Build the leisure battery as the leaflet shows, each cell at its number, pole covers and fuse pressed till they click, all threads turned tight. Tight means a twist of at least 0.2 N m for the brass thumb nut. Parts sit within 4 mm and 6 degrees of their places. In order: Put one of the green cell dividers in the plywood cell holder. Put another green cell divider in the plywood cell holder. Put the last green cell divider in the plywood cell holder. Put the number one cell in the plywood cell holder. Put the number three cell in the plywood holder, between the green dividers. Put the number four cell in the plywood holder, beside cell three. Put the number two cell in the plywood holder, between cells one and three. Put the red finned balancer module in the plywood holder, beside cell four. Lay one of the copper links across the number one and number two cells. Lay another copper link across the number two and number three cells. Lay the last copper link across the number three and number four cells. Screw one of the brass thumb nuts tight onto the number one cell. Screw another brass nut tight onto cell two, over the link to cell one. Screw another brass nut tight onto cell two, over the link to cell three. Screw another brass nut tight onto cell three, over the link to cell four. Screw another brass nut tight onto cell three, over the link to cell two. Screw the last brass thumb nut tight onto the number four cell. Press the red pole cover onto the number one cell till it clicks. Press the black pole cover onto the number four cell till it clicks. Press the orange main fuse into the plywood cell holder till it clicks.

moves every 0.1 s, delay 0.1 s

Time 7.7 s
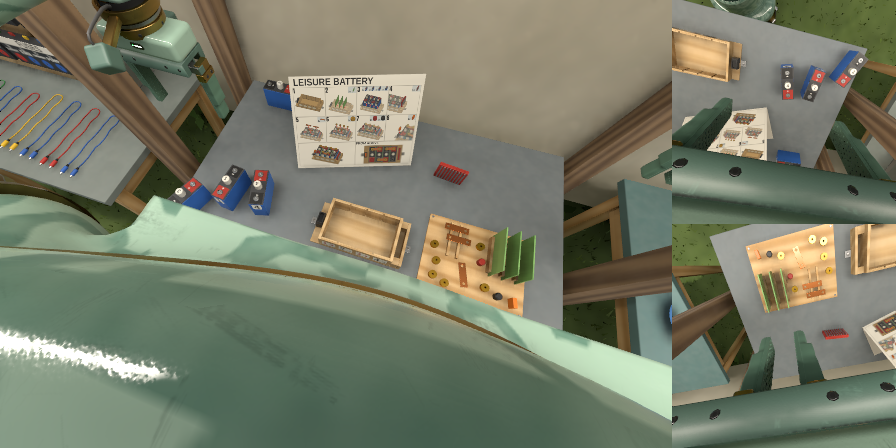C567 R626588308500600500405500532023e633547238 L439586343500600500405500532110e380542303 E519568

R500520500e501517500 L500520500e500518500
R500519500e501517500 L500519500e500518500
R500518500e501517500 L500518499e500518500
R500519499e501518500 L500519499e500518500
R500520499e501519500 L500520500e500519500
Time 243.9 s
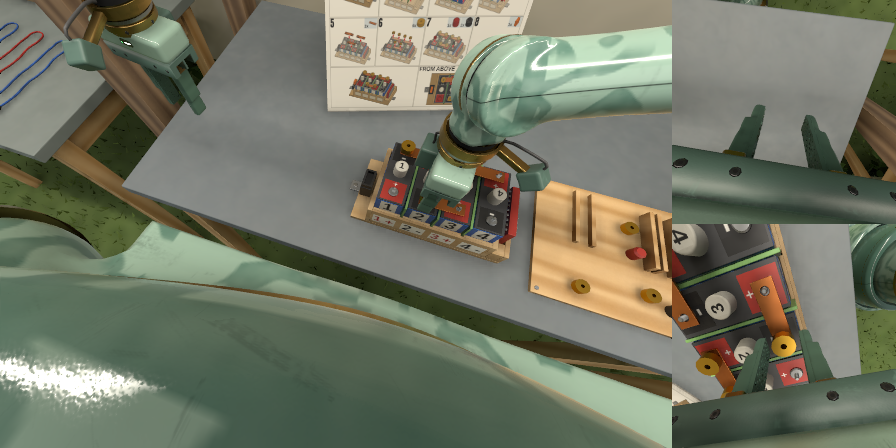C567 R539599305499600500469500405034e604521280 L438584340500600500410500544043e378533300 E519568

R500499500500444500500
R500500499501444500500
R500500499501443500500
R500500500501443500500
R500500500501443500500
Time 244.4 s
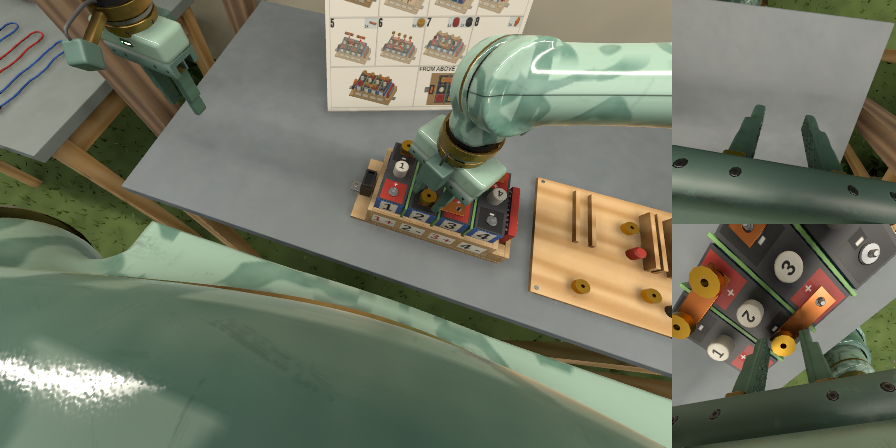C567 R539599305499600500568500426034e606530279 L438584340500600500410500544043e379533300 E519568

R500500500501446500500
R500499499500455500500
R500499499500468500466
R500500500500483500500
R500500500500494500500
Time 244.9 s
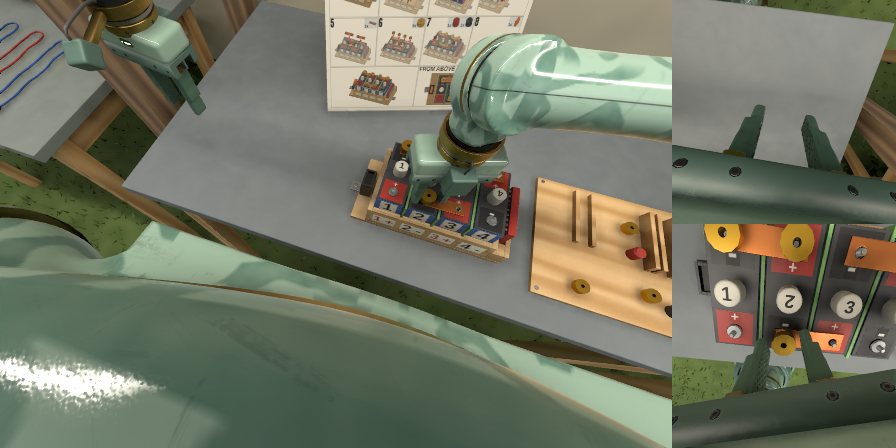C567 R540599305499600500600501505034e607536278 L438584340500600500410500544043e379533300 E519568

hold
R500500500500503500500
R500500500500517500500
R500500500500533500500
R500500500500545500500
